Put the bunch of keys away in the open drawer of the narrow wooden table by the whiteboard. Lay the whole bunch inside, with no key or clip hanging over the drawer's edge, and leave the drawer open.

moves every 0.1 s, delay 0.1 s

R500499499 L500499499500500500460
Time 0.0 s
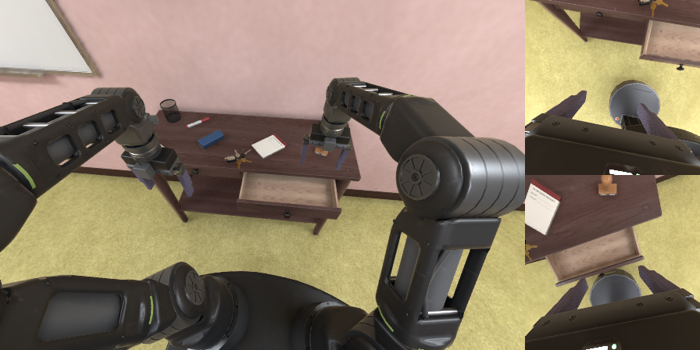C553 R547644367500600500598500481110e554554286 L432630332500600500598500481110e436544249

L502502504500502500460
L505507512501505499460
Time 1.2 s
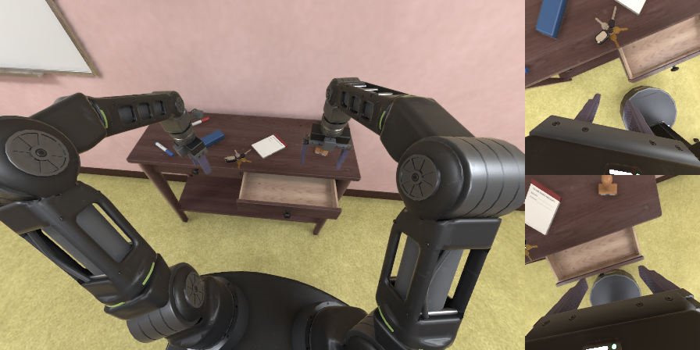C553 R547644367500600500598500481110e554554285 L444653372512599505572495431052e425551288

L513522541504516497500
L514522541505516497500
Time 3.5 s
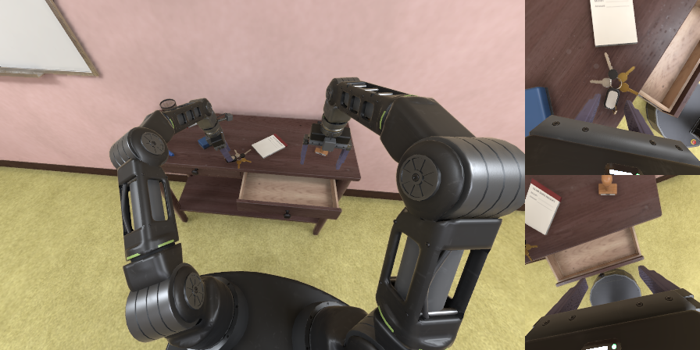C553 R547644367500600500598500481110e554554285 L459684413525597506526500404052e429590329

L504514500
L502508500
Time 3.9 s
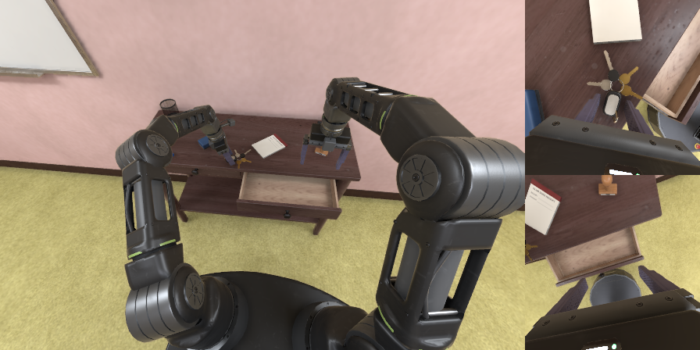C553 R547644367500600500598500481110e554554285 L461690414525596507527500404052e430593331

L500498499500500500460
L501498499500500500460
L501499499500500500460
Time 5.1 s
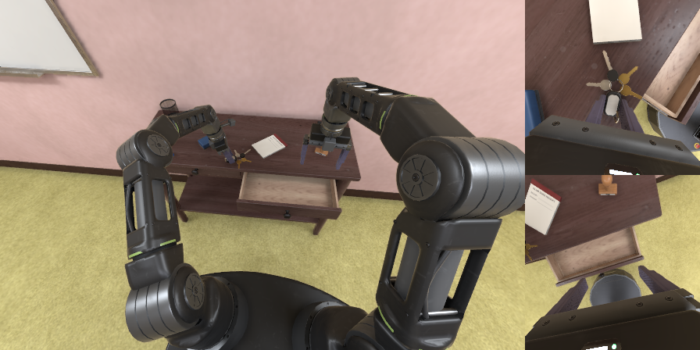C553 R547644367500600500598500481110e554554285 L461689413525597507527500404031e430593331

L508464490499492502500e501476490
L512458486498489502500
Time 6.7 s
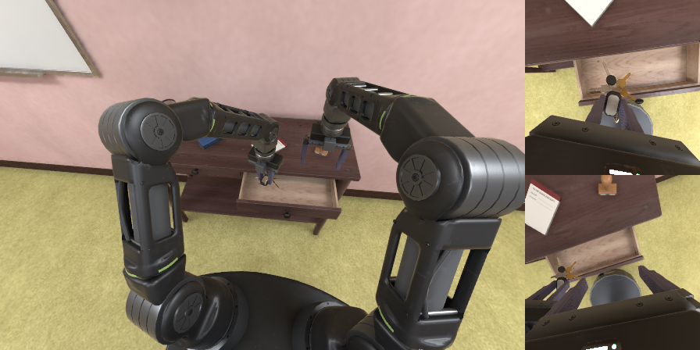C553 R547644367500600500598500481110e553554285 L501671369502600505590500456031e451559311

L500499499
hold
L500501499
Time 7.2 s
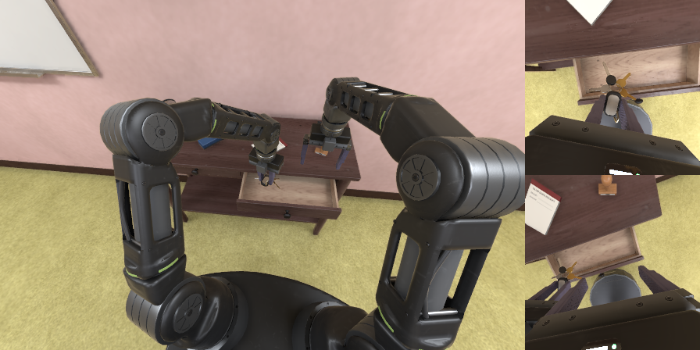C553 R547644367500600500598500481110e554554285 L501671369502600505590500457031e452559311

L500529502
L500536504
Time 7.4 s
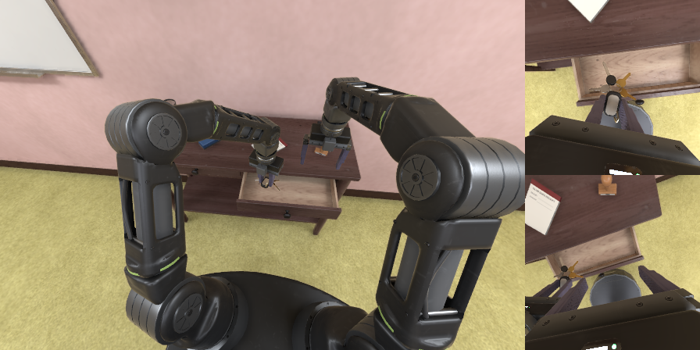C553 R547644367500600500598500481110e554554285 L501675369502600505590501457031e453560313

L501536509
L501534513
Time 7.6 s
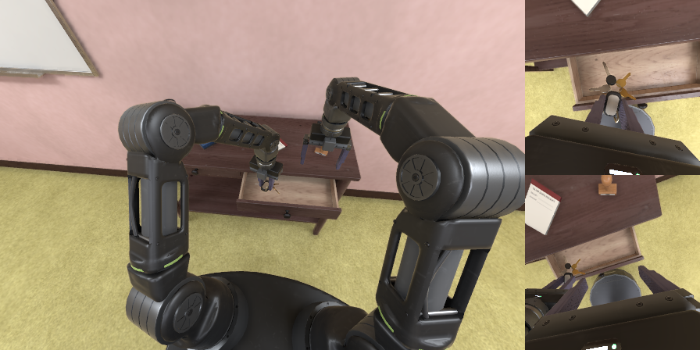C553 R547644367500600500598500481110e554554285 L501683370502600504590500457031e455564316

L502532515
L502531516501500499500
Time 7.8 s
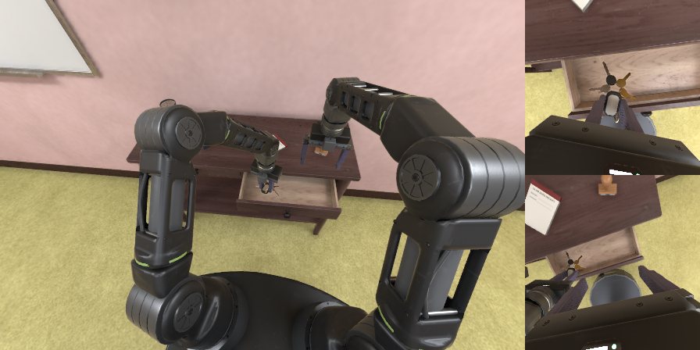C553 R547644367500600500598500481110e554554285 L501691373502600504590500457031e457569321

L501529515502500499500
L501527512504500498500
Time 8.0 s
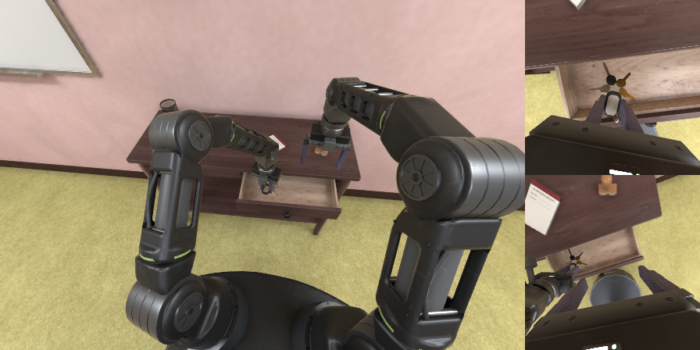C553 R547644367500600500598500481110e553554285 L502699376502600504590500457031e459574325

L501522506506500497500
L500517502508500497500
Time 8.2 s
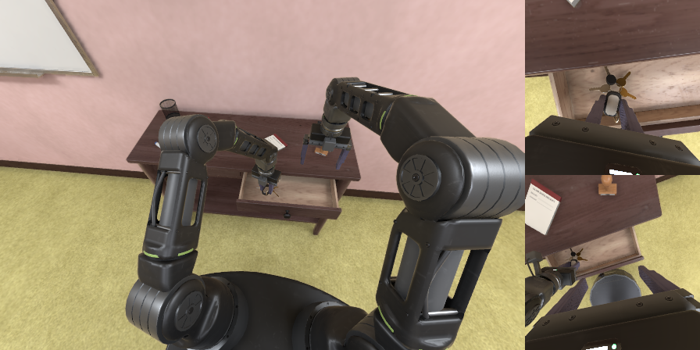C553 R547644367500600500598500481110e554554285 L502705379503600507590500457031e461578327

L500514500508500496500
L500513499508500496500
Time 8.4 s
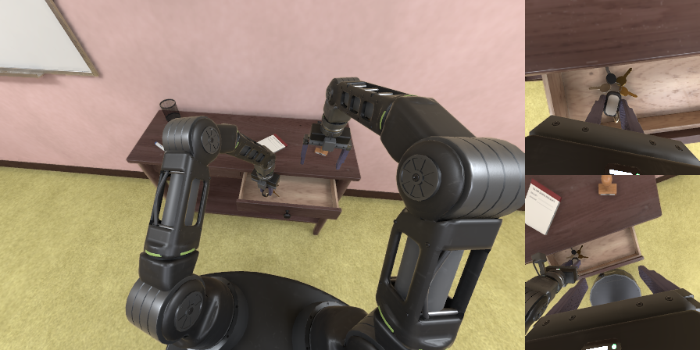C553 R547644367500600500598500481110e554554285 L502709380506599513590500457031e462579327

L500512499507500497500
L500509499505500498500
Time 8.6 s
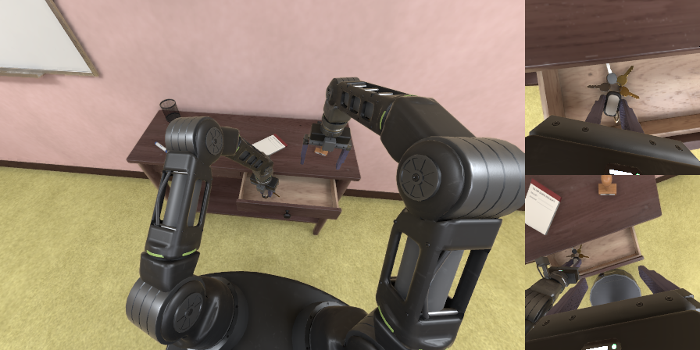C553 R547644367500600500598500481110e554554285 L502713380509598518590500457031e464579327

L500505499503500498500
hold
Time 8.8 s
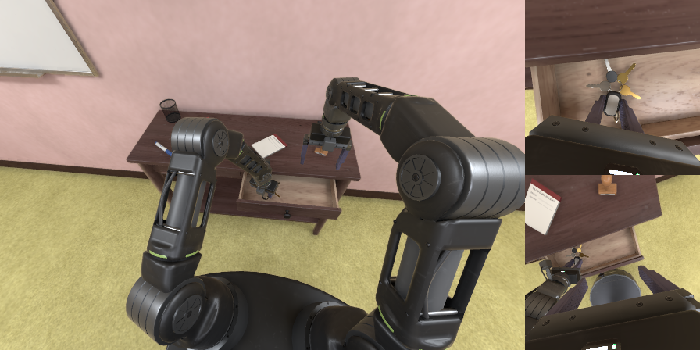C553 R547644367500600500598500481110e553554285 L502715380510597522590500457031e467579326

hold
hold
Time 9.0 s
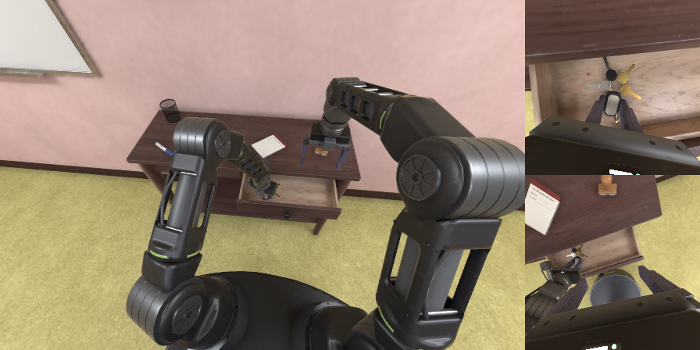C553 R547644367500600500598500481110e554554285 L502716380512596524590500457031e467579326

hold
L500499499500500500519
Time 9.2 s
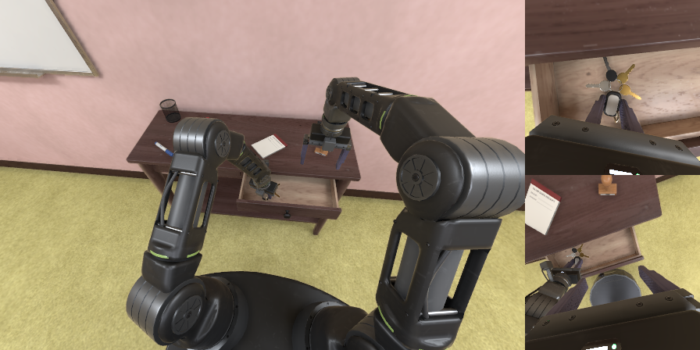C553 R547644367500600500598500481110e554554285 L502715380512597523590500457031e467579326

hold
hold
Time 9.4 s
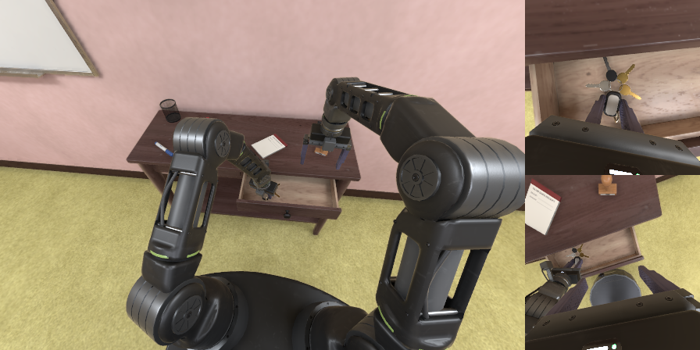C553 R547644367500600500598500481110e554554285 L502715380511597523590500457031e467579326

hold
hold
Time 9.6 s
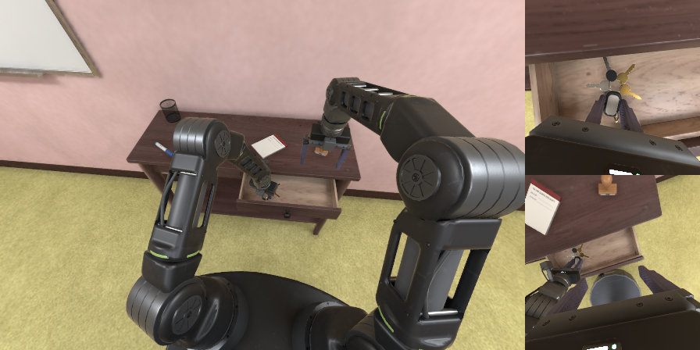C553 R547644367500600500598500481110e554554285 L502715380511597523590500457031e467579326

hold
hold
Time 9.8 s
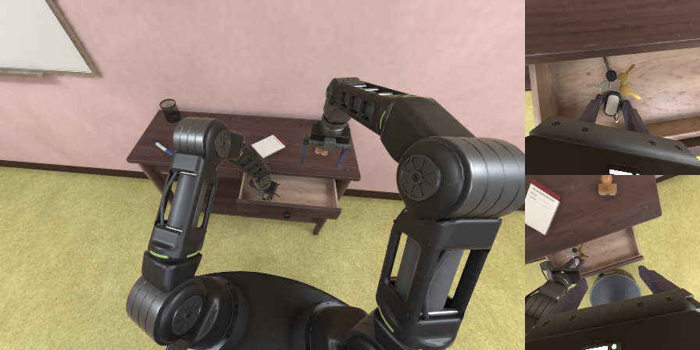C553 R547644367500600500598500481110e554554285 L502715380512597523590500457050e467579326

L500492499
L499482497
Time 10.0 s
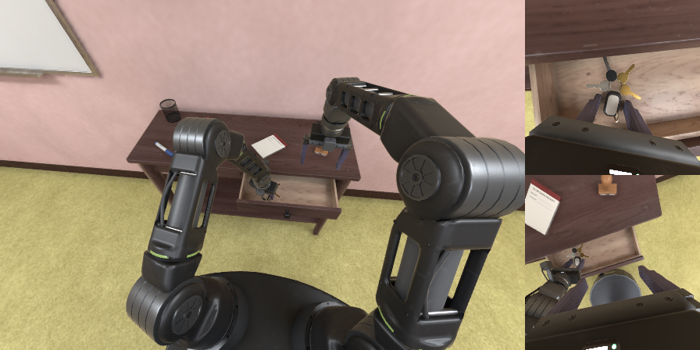C553 R547644367500600500598500481110e554554285 L502715380511597523590500457050e467579326

L499470495
L500461494
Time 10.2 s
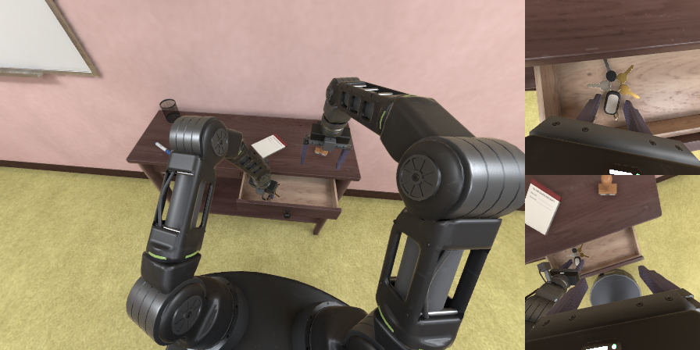C553 R547644367500600500598500481110e553554285 L502712380512597523590500457050e466576325

L500455494e480475483
L499453494e479476481
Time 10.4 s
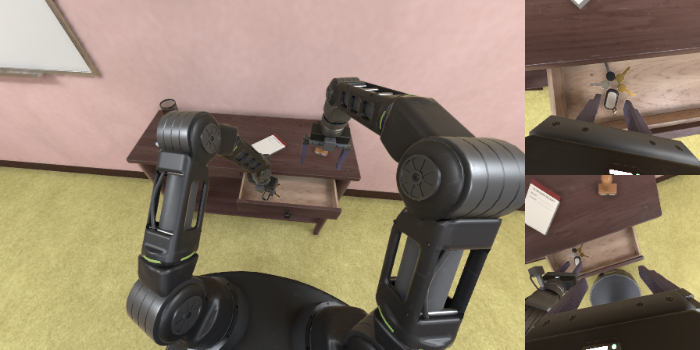C553 R547644367500600500598500481110e554554285 L502703378512596524590500457050e463570321

L499454493e481478480
L500456493e483481481
